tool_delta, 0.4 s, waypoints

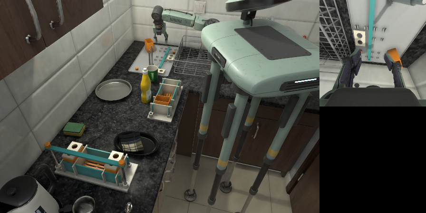R 10 739 1599, 10 93 36, -99 5 16, 63. Base. Camera 907, 0 65 76, 100 0 0

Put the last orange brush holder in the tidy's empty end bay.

R398606551482479459500 B500500500
